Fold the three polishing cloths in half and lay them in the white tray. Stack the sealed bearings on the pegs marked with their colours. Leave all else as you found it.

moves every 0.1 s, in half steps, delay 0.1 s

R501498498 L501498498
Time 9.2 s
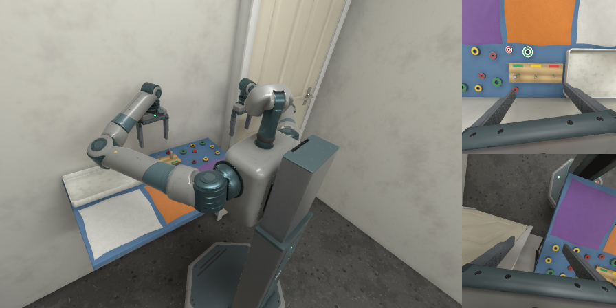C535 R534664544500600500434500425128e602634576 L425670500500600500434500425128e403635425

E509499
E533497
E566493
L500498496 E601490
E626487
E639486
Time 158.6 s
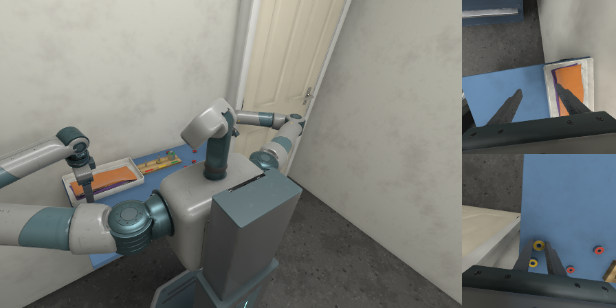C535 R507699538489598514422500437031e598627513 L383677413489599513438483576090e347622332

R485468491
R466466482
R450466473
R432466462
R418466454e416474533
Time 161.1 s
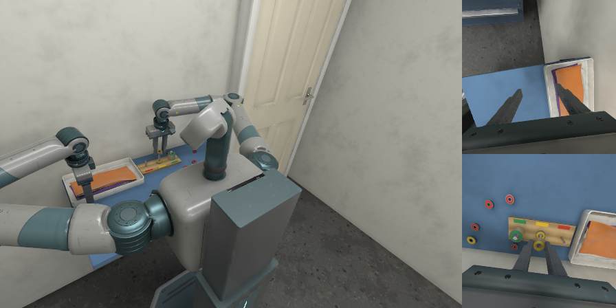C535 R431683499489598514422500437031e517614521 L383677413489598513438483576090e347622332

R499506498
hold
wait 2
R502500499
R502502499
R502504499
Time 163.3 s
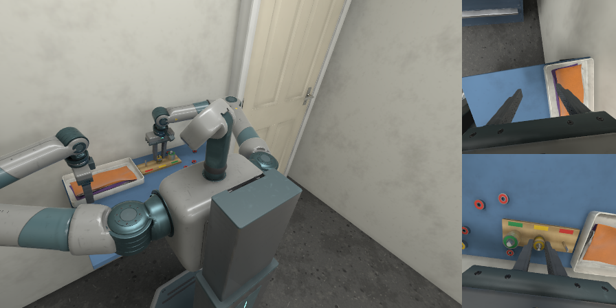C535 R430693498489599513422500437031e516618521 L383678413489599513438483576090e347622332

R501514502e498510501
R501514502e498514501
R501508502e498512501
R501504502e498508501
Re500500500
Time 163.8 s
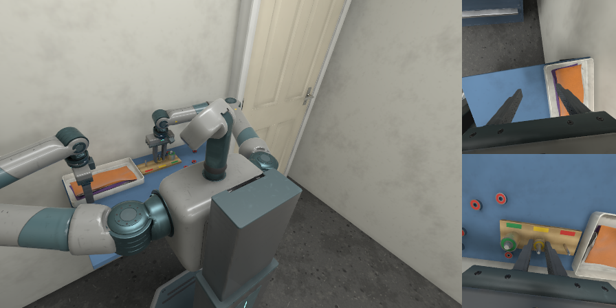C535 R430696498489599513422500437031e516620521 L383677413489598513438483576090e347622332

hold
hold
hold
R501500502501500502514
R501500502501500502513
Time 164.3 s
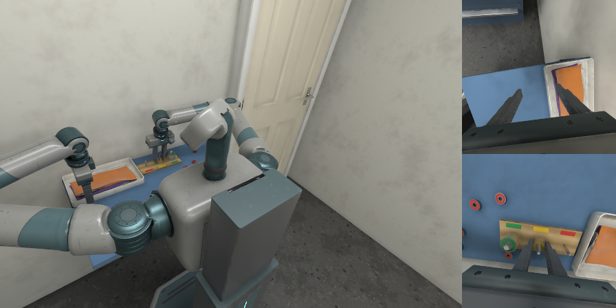C535 R430696498489599513422500437031e516620521 L383677413489598513438483576090e347622332

R502500499500500500500
hold
hold
hold
R503488501
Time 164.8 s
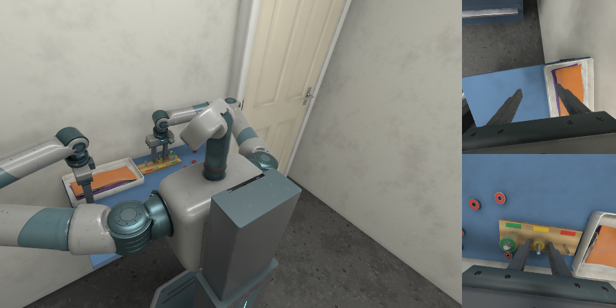C535 R430696499489599513422500437044e516620521 L383677413489598513438483576090e347622332

R503478501
R502468499
R504468498
R504468498
R502468499
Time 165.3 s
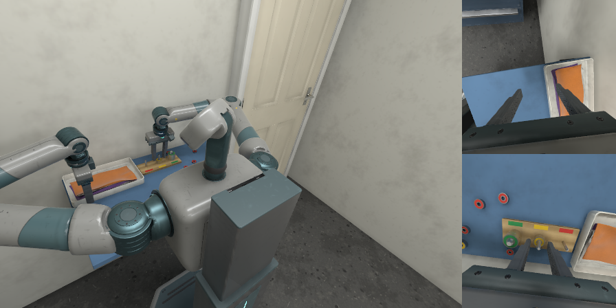C535 R430691499489599513422500437044e516618521 L383677413489598513438483576090e347622332

R502468499
R502468499
R505468502
R509468505500500500505
R518476512
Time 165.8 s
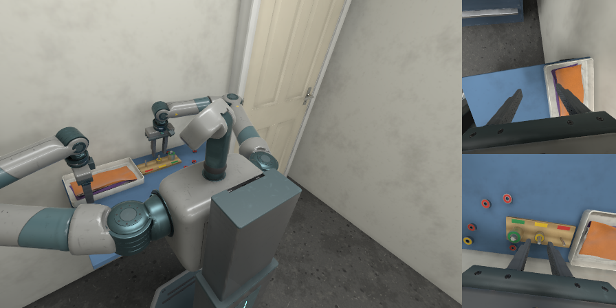C535 R430685499489598513422500437045e517615521 L383677413489599513438483576090e347622332

R528486521
R544494533
R558498545
R571500555
R578500562500500500506
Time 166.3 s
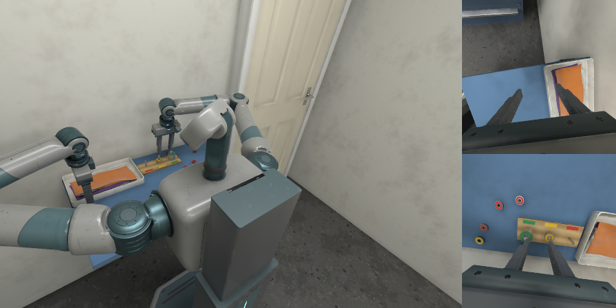C535 R438683505489599513422500437049e524614523 L383677413489599513438483576090e347622332

R581500563e592506513
R581500563500500500496e588504508
R578502561
R574502558
R574504558
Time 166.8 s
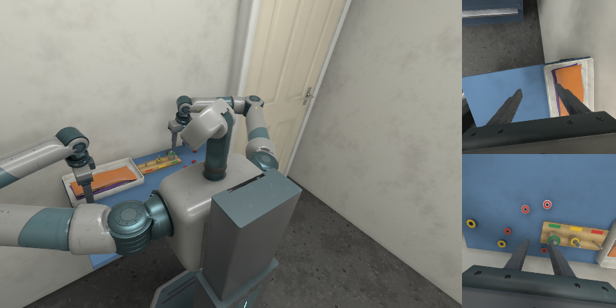C535 R454683518489598513423499437051e544615525 L383677413489599513438483576090e347622332

R578506561
R581508563
R582510565
R581512563e576510490
R581514563
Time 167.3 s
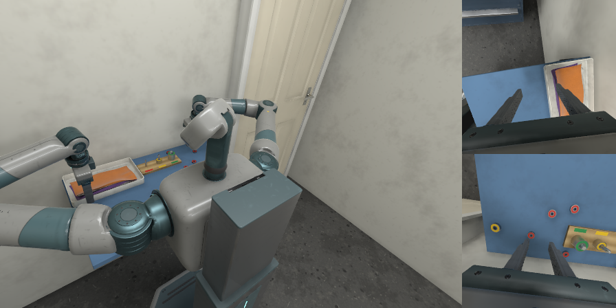C535 R471685532489599513423499437051e562618525 L383677413489598513438483576090e347622332

R580514562
R578514561
R572516557
R567518552
R561518546
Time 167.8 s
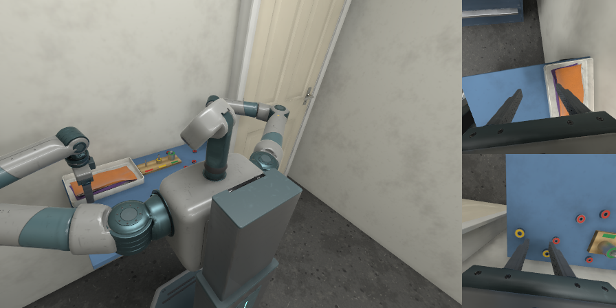C535 R487689545489599513423499437051e577621521 L383677413489598513438483576090e347622332

R554518540
R542516532
R532518525
R522518517
R515520509
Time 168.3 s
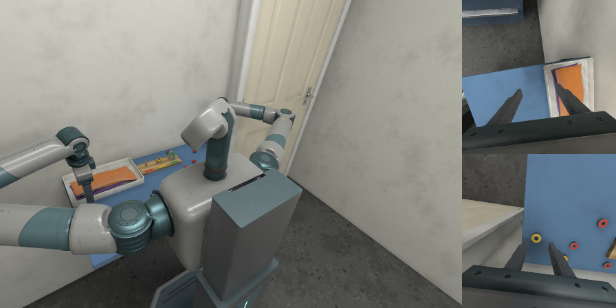C535 R497693553489599513422500437051e586624519 L383677413489598513438483576090e347622332

R508520503
R503520501
R502518499
R500514500
R501512497
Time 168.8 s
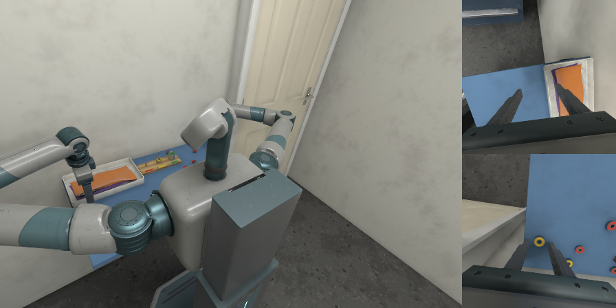C535 R498698554489599513422500437051e587626518 L383677413489599513438483576090e347622332

R501512497e496500502
R501512497e496500502
R502512499e496500502
R499512498
R499510498
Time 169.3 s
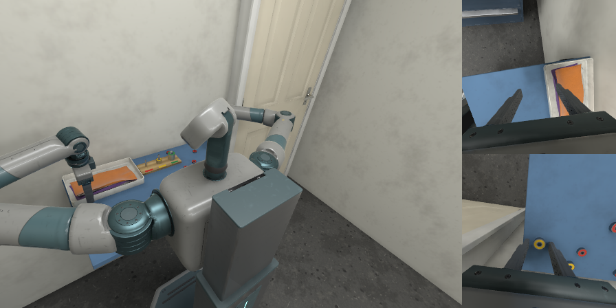C535 R498701554489599513422500437051e587627519 L383677413489598513438483576090e347622332

R499506498
hold
hold
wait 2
R502498499500500500474
hold
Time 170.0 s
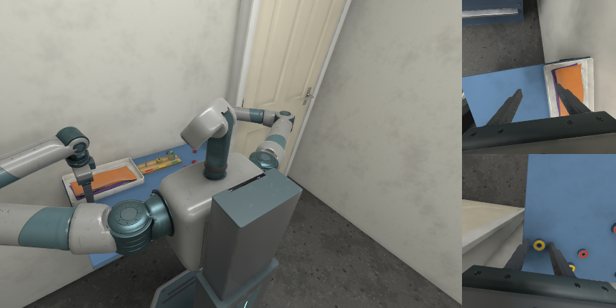C535 R498702554489599513422500437051e586627519 L383677413489598513438483576090e347622332

hold
hold
hold
R501498497500500500493
hold
R501498497500500500504
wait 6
R499498498
hold
hold
R499488498
R501478497
R501468497
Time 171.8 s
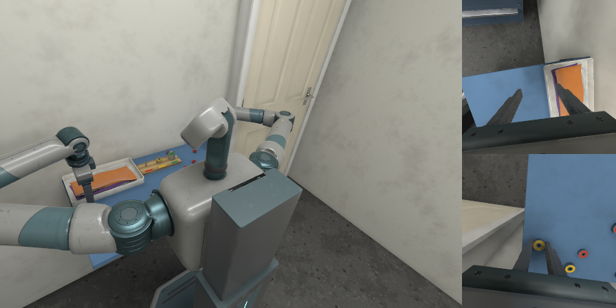C535 R498702554489599513422500437031e586627519 L383677413489598513438483576090e347622332

R500466496
R492466492
R486468487
R472468475
R456466462
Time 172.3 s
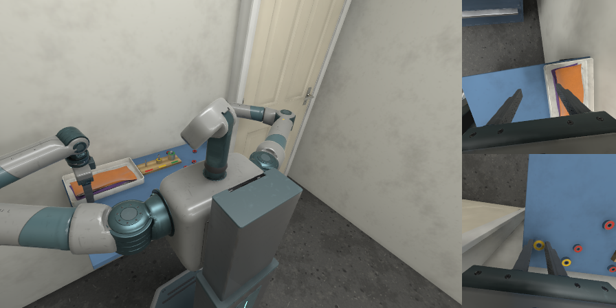C535 R497695553489599513422500437031e586625519 L383677413489598513438483576090e347622332

R440464450
R426464438e434478519
R415466427e422472520
R408470422
R402470418
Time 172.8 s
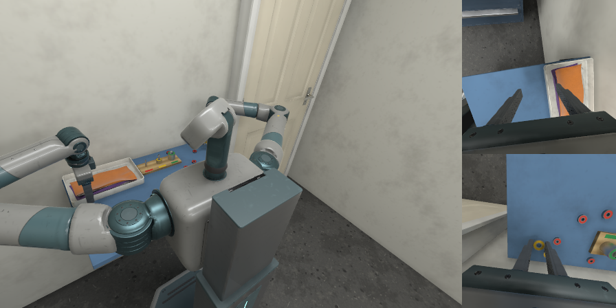C535 R484689542489599513422500437031e576621522 L383677413489599513438483576090e347622332

R400474417
R400476417
R403482419
R409488423e395482503
R415492427
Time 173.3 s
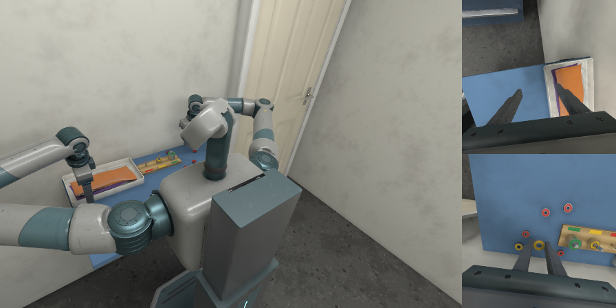C535 R463683525490599513422500437031e555617525 L383677413489599513438483576090e347622332

R418494430
R418496430
R416498429
R417498431
R426498438
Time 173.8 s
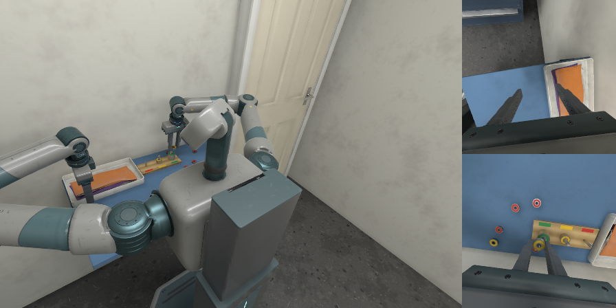C535 R445683510490599513422500437031e534614524 L383677413489598513438483576090e347622332

R439498448
R458498461
R472500475
R485502485
R492506491
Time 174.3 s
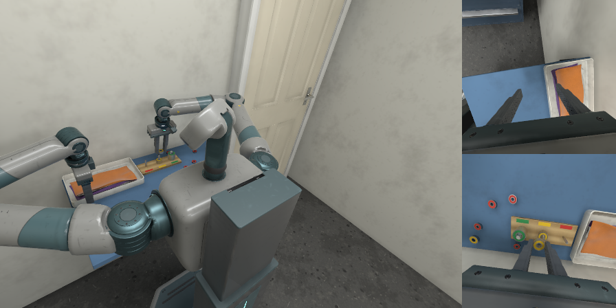C535 R432683500489599513422500437031e519614521 L383677413489599513438483576090e347622332

R495508493
R496508495e490500498
R498506496
hold
hold
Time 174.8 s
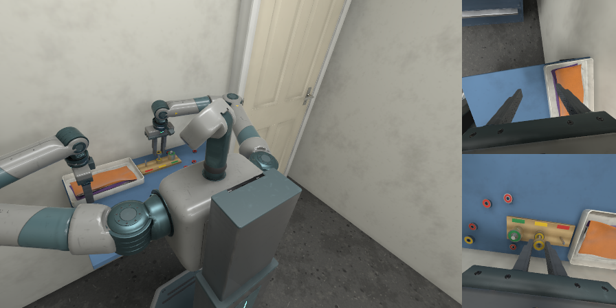C535 R430684499489599513422500437031e516614521 L383677413489598513438483576090e347622332

hold
hold
hold
R504498500
R505498502
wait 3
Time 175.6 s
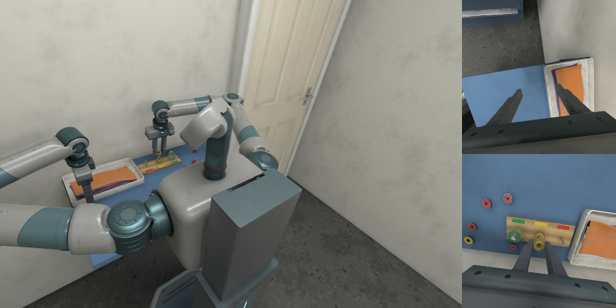C535 R430685499489599513422500437031e517614521 L383677413489599513438483576090e347622332

R502500499
R501502497
R501504497
R502506499
R502506499
R502508499
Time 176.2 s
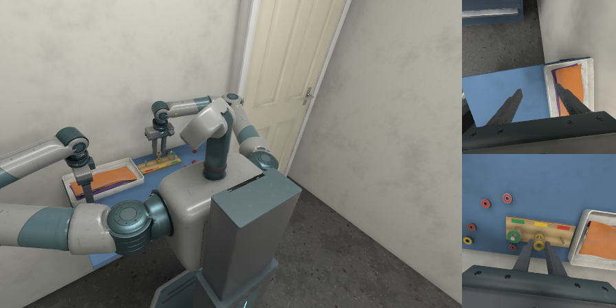C535 R430686499489599513422500437031e516614521 L383677413489598513438483576090e347622332

R502508499
R503510501
R501514502
R501514502
R500514500
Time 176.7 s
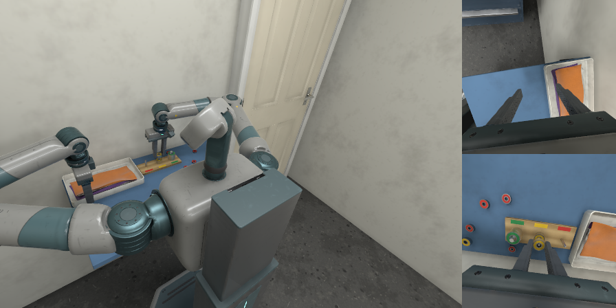C535 R430688499489599513422500437031e516616521 L383677413489598513438483576090e347622332

R500514500
R500514500
R500516500
R500516500
R500514500
